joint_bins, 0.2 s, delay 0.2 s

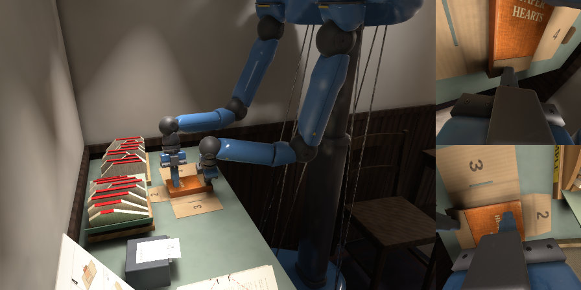R joints -17 23 73 16 -91 -73, 553 -4 43, 0 28 -96, 100 3 0, 0. L joints -15 4 95 32 -95 18, 427 1 44, -9 -52 -85, 1 -85 52, 0. Torso joints 829. Base. Camera 715 1065 680, -27 -87 -41, -95 30 -1

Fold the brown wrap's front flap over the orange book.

129 131 128 122 121 128 135 123 120 139 128 128 134 1 128 128 128 128
